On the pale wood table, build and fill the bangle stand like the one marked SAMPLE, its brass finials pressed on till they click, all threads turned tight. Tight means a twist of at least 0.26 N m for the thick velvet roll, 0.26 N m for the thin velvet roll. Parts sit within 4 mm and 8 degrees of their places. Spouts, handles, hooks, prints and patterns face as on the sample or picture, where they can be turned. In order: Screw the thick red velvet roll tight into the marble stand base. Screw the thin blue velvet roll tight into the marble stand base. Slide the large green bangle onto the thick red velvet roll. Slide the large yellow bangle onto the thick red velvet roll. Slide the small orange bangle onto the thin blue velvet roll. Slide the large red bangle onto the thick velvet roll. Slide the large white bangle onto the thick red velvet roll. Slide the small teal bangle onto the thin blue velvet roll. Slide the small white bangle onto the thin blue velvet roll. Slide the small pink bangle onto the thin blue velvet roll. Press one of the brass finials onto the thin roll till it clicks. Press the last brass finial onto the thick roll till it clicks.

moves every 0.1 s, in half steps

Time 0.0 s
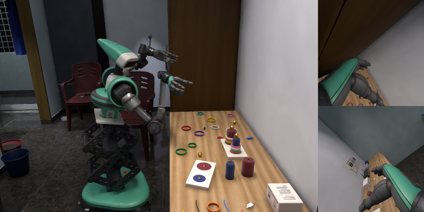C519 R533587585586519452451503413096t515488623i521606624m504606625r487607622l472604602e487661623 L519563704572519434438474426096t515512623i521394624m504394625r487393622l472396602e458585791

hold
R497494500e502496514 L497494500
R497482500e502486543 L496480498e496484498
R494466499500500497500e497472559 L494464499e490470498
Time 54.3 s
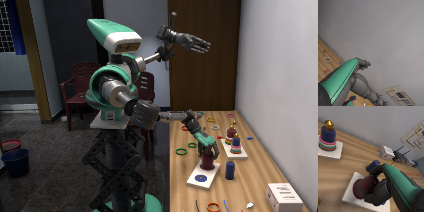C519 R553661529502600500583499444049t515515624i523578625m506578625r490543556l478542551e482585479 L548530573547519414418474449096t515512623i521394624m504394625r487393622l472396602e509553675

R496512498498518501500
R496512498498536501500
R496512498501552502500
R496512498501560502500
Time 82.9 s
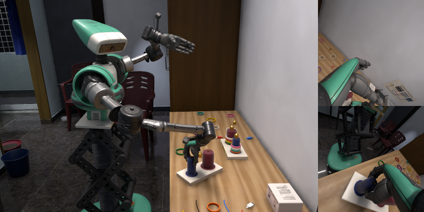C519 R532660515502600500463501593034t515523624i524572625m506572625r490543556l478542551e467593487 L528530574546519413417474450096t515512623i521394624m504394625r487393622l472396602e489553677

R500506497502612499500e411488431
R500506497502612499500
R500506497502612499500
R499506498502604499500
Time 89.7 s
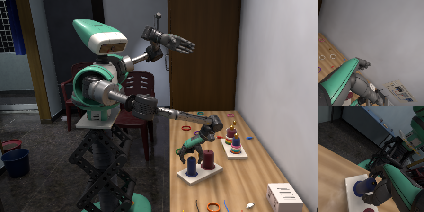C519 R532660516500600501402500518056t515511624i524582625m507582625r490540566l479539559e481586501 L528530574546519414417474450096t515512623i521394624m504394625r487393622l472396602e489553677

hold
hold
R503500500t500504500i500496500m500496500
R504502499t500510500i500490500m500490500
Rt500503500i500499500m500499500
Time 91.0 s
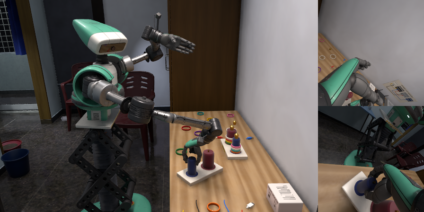C519 R533661515501600500426501568035t515523624i524573625m506573625r490541564l479539558e476587494 L528530574546519413417474450096t515512623i521394624m504394625r487393622l472396602e489553677

R499500498502610499500t501513497i499492498m500493498r500500497l501500497e427492422
R499500498502610499500t502515496i499491498m500493498
R499500498502610499500t502517496i499490498m500491498r500500497l500500498
R499500498502610499500r500500497l500500498
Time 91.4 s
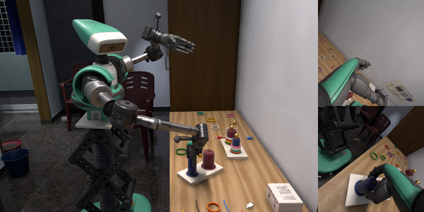C519 R532661515501600499497501600035t515523624i524573625m506573625r491540560l479539555e459585479 L528530574546519413417474450096t515512623i521394624m504394625r487393622l472396602e489553677

R499500498502608499500t502519495i498488498m500490497l500500498e421476452
R499500498502596499500r499501497l500501498
R499500498500584500500
R500502500500576500500
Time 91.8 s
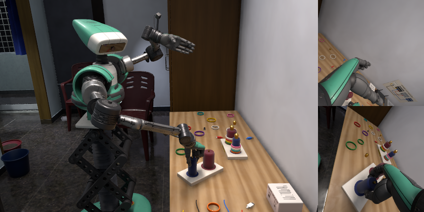C519 R532660515501600499563500578034t515523624i524572625m506573625r490541557l479540552e446580471 L528530574546519413417474450096t515512623i521394624m504394625r487393622l472396602e489553677

R500500500499568498500t502517496i498490498m500491498r500501499l500501499
R500500500502564499500
R500502500502562499500t501516496m500492498r500502499l500501499
R498502501500564500500t501515497i499491498
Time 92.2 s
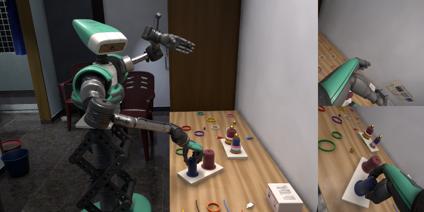C519 R532660515501600500591499541034t515523624i524572625m506572625r490542556l478541551e441579469 L528530574546519414417474450096t515512623i521394624m504394625r487393622l472396602e489553677

R500502500500568500500m500493498
R500502500500572500500t502514497i499492498
R500502500500582500500
R500502500500598500500t502514497
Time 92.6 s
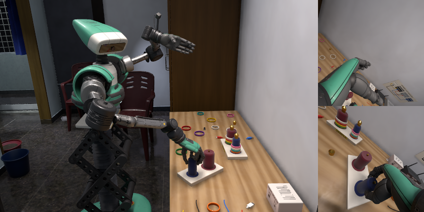C519 R532660515501600500599499490035t514523624i524572625m506573625r490543556l478542551e443581470 L528530574546519414417474450096t515512623i521394624m504394625r487393622l472396602e489553677

R500502500500608500500e564520530
R500502500500610500500t502515497
R502500499498612501500
R499502498498612501500e580526556
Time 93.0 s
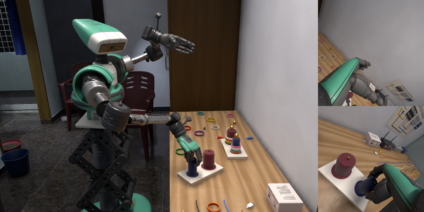C519 R533660515502600501563499422035t515523624i524572625m506572625r490543556l478542551e457586477 L528530574546519414417474450096t515512623i521394624m504394625r487393622l472396602e489552677

R499502498500612503500
R499502498500610503500
R497502500500610503500
R498502501498610501500
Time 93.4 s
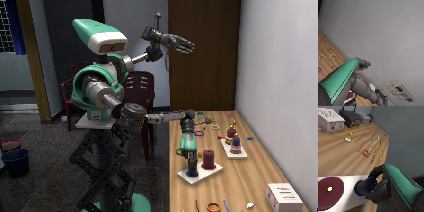C519 R533661515501600500488501401035t515523624i524572625m506572625r490543556l478542551e470592490 L529530574546519414417474450096t515512623i521394624m504394625r487393622l472396602e489553677

R498502501498602501500e536522553
R498502501500586500500
R498500501500560500500e518502524
R498500501501528502500
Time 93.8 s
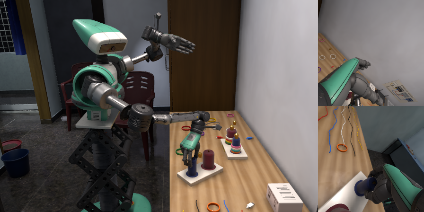C519 R532661515501600500432500426035t515523624i524572625m506572625r490543556l478542551e476596498 L529530574546519414417474450096t515512623i521394624m504394625r487393622l472396602e489553677

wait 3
Rt501508498i499496499m500497499
R500498500t499500500i500499500m500499500
Rt500499500i500501500m500501500
Rt500498500i500502500m500502500
Rt500498500i500502500m500502500
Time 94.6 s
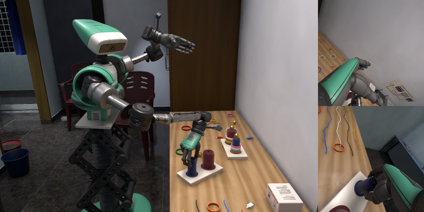C519 R532661515500600500430500428039t515520624i524574625m506574625r490543556l478542551e476595499 L528530574546519414417474450096t515512623i521394624m504394625r487393622l472396602e489553677

R500500500499496498500t500498500i500503500m500503500
R500500500499472498500t500492500i500508500m500508500r500499504l500499503
R499498498500442500500t500492500i500507500m500507500
R499498498500414500500r500498507l501498506
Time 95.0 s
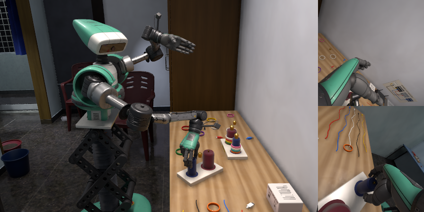C519 R532661515501600500453501412053t515513624i524581625m506581625r490542559l478541554e475594496 L529530574546519413417474450096t515512623i521394624m504394625r487393622l472396602e489553677

R499500498500398500500r500500504e467472452
R500500500500392500500r500501503l500500503
R500498500500390500500r500500502l500500502
R497500500500390500500l500500502e440470441
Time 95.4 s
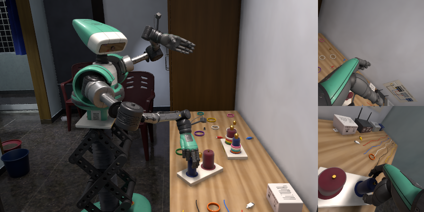C519 R533661515501600500530500405056t515512624i524582625m506582625r490542564l478540558e466589485 L528530574546519413417474450096t515512623i521394624m504394625r487393622l472396602e489553677

R499498498500390500500
R500498500500390500500r500499501
R500500500500390500500r500499501
R499500498500390500500
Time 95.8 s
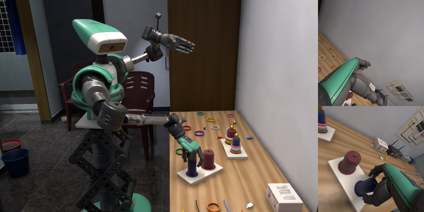C519 R532661515500600499590500456056t515512624i524582625m506582625r490540565l478539559e452583474 L528530574546519413417474450096t515512623i521394624m504394625r487393622l472396602e489553677

R500498497502392499500r500500501e436474470
R502498499502406499500r500500501
R503498497502422499500
R502500496502430499500e491484495
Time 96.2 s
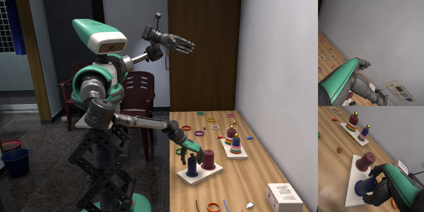C519 R532661515501600499598500520056t515512624i524582625m506582625r490540566l478539559e442579469 L528530574546519414417474450096t515512623i521394624m504394625r487393622l472396602e489553677

R502498496502436499500
R502498496500440500500
R503498497500440500500
R503498497500438500500
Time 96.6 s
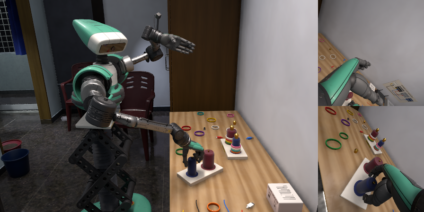C519 R532660514501600499580500560056t515512624i524582625m506582625r490540566l478539559e443577470 L528530574546519414417474450096t515512623i521394624m504394625r487393622l472396602e489553677

R501500502500432500500e525520511
R500500503500424500500
R500500503500416500500
R501498502500402500500
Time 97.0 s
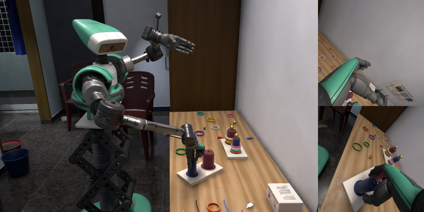C519 R532661515501600499535501594056t515512624i524582625m506582625r490540566l478540559e450582473 L528530574546519414417474450096t515512623i521394624m504394625r487393622l472396602e489553677

R500500503500392500500
R498500501501390502500
R500500500498388501500
R500498500498388501500e584506576
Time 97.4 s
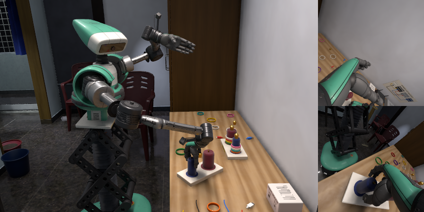C519 R532661515502600501457500590056t515512624i524582625m506582625r490540566l478540559e466587484 L528530574546519414417474450096t515512623i521394624m504394625r487393622l472396602e489553677

R500498500497388500500
R500498500497388500500e566490576
R500500500496394501500
R502498499496408501500
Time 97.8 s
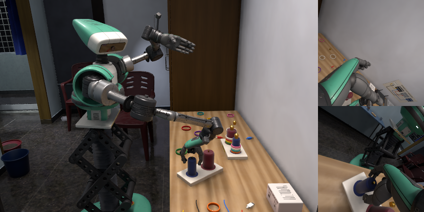C519 R532661516501600502406500534056t515512624i524582625m506582625r490540566l478539559e479586499 L528530574546519414417474450096t515512623i521394624m504394625r487393622l472396602e489552677

R500500497497432500500
R502498496497464500500
hold
hold
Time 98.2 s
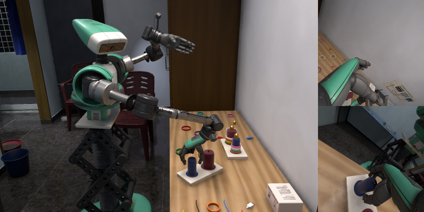C519 R532661515500600501401500512056t515512624i524582625m506582625r490540566l478540559e482585502 L528530574546519414417474450096t515512623i521394624m504394625r487393622l472396602e489553677

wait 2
R500500500t500502500i499498500m500498500
R500502500t500508500i499493500m500493500
Ri500492500m500492500
Ri500497500m500498500r500500499
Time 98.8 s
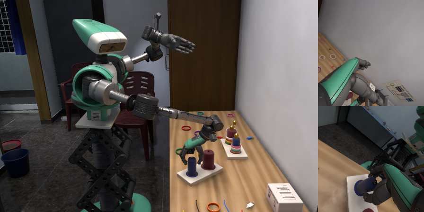C519 R532661515500600500401500512044t515517624i523576625m506576625r490540566l478540559e482586503 L528530574546519414417474450096t515512623i521394624m504394625r487393622l472396602e489553677

Rt500500501i500499500m500499500r499500500
R499500498500504500500t500503500i500495500m500495500r499500500
R499500498500528500500t500504500i500495500m500495500r500500501
R500500500500558500500t500502500i500498500m500498500e486500480
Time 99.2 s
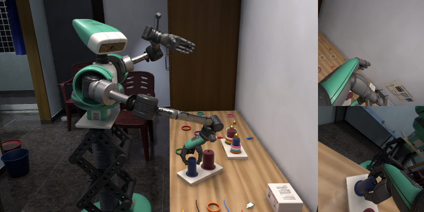C519 R532661515500600500402500520038t515520625i524573625m506573626r490540566l478540559e481586502 L528530574546519414417474450096t515512623i521394624m504394625r487393622l472396602e489553677

R502500499500584497500t501508499i499498500m500498499r501500499
R502500499502600499500t502516497i499494499m500494498r500500497l501500497
R500498497502608499500t502521495i499490498m500491497e445498431
R499498498502610499500t502518495r500500497
